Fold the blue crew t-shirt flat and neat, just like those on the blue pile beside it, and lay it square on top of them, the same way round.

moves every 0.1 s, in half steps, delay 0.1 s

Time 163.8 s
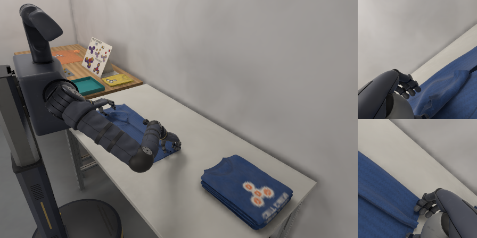C531 R495707514502600502575497566045t515517625i521577625m504577626r488578622l472579610e472643418 L395703601541584535436554445046t515483625i521423626m504423625r487422622l472420610e282653565

R500476500t500495500i500505500m500505500r500505500l501506499 L498496499494500508500t500505500i500495500m500495500r500495500l501495500
R500478500497500501500 L498498499494500506500
R498486499l500503500 L500500500
L500500500499500502500
hold
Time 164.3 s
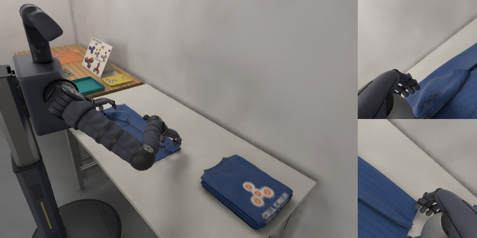C531 R495702514501600500575500566056t514512625i521582625m504583625r488583622l473586609e473641417 L395702601536588531434548442056t515488625i521418626m504417625r487417622l473414610e283650571

hold
L506496502493500507500t500501500i500499500m500499500r500499500
L512494503486500517500t500502500l500499500
L514494504484500521500r500499500
L512496503482500519500i500499500m500499500r500499500
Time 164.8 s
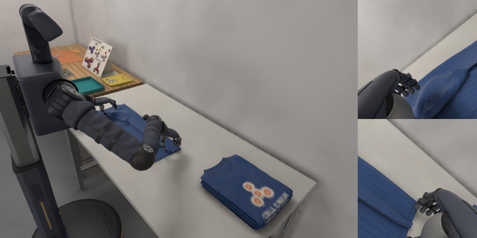C531 R495702514501600500575499566056t514511625i521583625m504583625r488583622l473586609e473641417 L396702601530591527431540440058t515489625i521417626m504417625r487416622l473414610e286647578

L512496503482500519500
L512494503482500519500t500501500i500499500m500499500r500499500l500499500
L512494503482500519500r500499500
L512496503484500521500t500501500i500499500m500499500r500498500
L512496503484500521500r500499500
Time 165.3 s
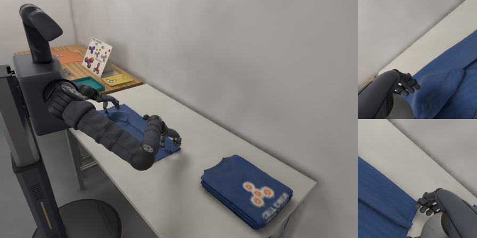C531 R495702514501600500575500566056t514511625i521583625m504583625r488583622l473586609e473641417 L398701601513599511426517435060t515491625i521416626m504416625r487415622l473412610e295643591

L512498503482498519500
L511504502484494516500
L510512499487492513500
L508516498489488509500
L508516498491488511500
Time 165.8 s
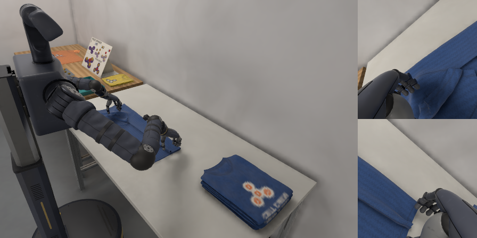C531 R495702514501600500575500566056t514511625i521583625m504583625r488583622l473586609e473641417 L401702601496600497427495432061t515491625i521415626m504415625r487414622l473412610e304646595

L507516500491488511500
L507516497489488509500
L499510490493492507500
L489502483497498505500
L484498480499500502500
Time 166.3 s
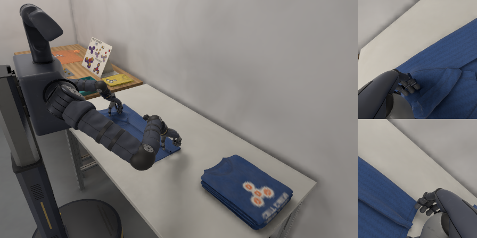C531 R495702514501600500575500566056t514511625i521583625m504583625r488583622l473586609e473641417 L402706600488598487436482426061t515491625i521415626m504415625r487414622l473412610e310652594

L483498479499500502500
L486498478497500501500
L487500479496500502500e492490502
L486500478
L484498480498500503500
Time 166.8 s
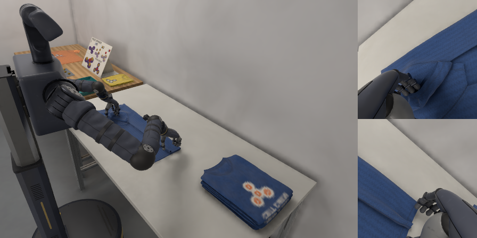C531 R495702514501600500575500566056t514511625i521583625m504583625r488583622l473586609e473641417 L398706594487598484436480426061t515491625i521415626m504415625r487414622l473412610e308651594

L484500477
L486500478496500502500
L486500478
L486498481499500502500
L492500487499500502500
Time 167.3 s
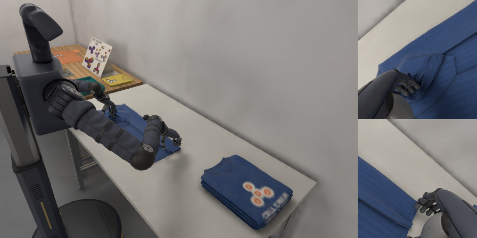C531 R495702514501600500575500566056t514511625i521583625m504583625r488583622l473586609e473641417 L394705588485597482436477426061t515491625i521415626m504415625r487414622l473412610e305650593

hold
L500500500
hold
hold
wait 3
L494500491499500502500l500499499
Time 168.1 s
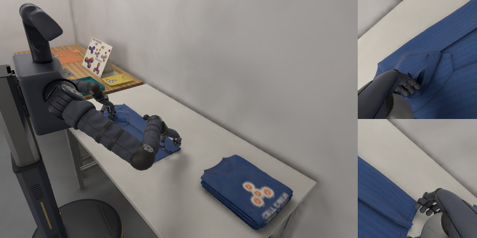C531 R495702514501600500575500566056t514511625i521583625m504583625r488583622l473586609e473641417 L392705587484597482437476427061t515491625i521415626m504415625r487414622l473412610e305650593

L489500483498500503500t501499500r500503500l500501500
L487500479496500502500t501500500r500501500
L487500479496500502500r500502500l500502500
L486498481i500501500m500501500r500499500l500500499
L486500481498500503500i499500500m501500500r500501500l500502500
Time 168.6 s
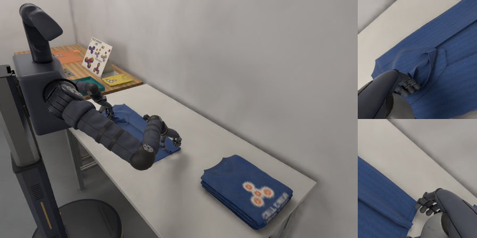C531 R495702514501600500575500566056t514511625i521583625m504583625r488583622l473586609e473641417 L390705582482596480437473427061t515491625i521415626m504415625r487416622l473414610e303649592

L486500481496500502500t500495500i500502500m500501500r500504500l500504500
L487500479496500502500t499500500i500499500r500501500l500501500
L487500479496500502500t500495500i500502500m500502500r500504500l500503500
L487500479496500502500t500500499i500500499m501500500r500499500l500499500
L486498481498500503500t500501500i500501500m500501500r500498500l500498500
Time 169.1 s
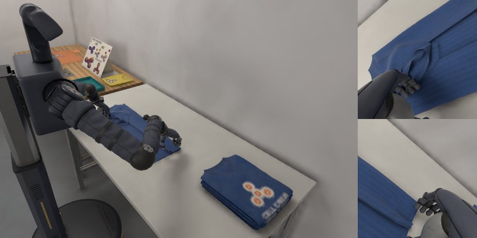C531 R495702514501600500575500566056t514511625i521583625m504583625r488583622l473586609e473641417 L386705577480595477438469428056t515488625i521416626m504416625r487419622l473417609e302649592

L486498481498500503500t500502500
L489500481496500502500
L488498482496502502500i500501500
L488484492498504503500
L489468502498504503500
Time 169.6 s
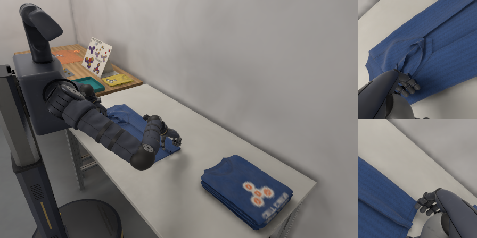C531 R495702514501600500575500566056t514511625i521583625m504583625r488583622l473586609e473641417 L382705571478594474438466429057t515489624i521417626m504417625r487416622l472415609e300648591

L490460508498506503500
L490460508496506502500
L490462508496506502500
L492466509498506503500
L496478507499504502500
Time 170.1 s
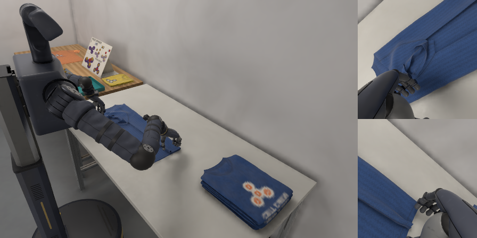C531 R495702514501600500575500566056t514511625i521583625m504583625r488583622l473586609e473641417 L379694573474593473435463434057t515489624i521417625m504417625r487416622l472415609e299640596

hold
hold
hold
hold
L527502511504496498500
L552506523506492494500
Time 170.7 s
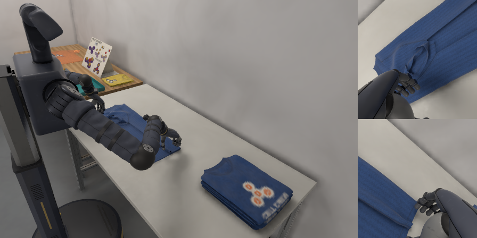C531 R495702514501600500575500566056t514511625i521583625m504583625r488583622l473586609e473641417 L379693574473593473435462434057t515489624i521417625m504417625r487416622l472415609e299637597

L565508529507490493500
L565508532509490494500
L564508531509490494500
L562508529507490493500
L562508529507488493500
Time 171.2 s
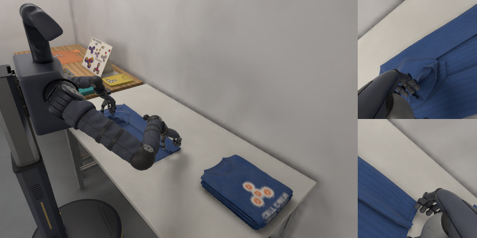C531 R495702514501600500575500566056t514511625i521583625m504583625r488583622l473586609e473641417 L397695582481596478439471426057t515489624i521417625m504417625r487416622l472415609e312652595

L564508531507488493500
L565508529509490494500
L560510528509492494500
L539518517505494496500
L518524505
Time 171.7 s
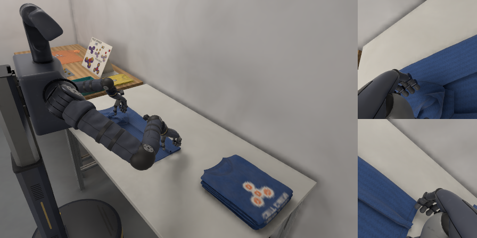C531 R495702514501600500575500566056t514511625i521583625m504583625r488583622l473586609e473641417 L414698591488598483445479419057t515489624i521417625m504417625r487416622l472415609e327661593

L507528500e501504498
L506528499
L507528500
L507526497
L497516491498500499500
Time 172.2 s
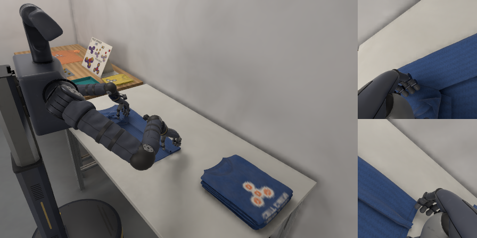C531 R495702514501600500575500566056t514511625i521583625m504583625r488583622l473586609e473641417 L417705591488598483446479419057t515489624i521417625m504417625r487416622l472415609e329663591

L489504481497500501500
L485500476496500502500
L485498476
L484500477498500503500
L484500477496500502500
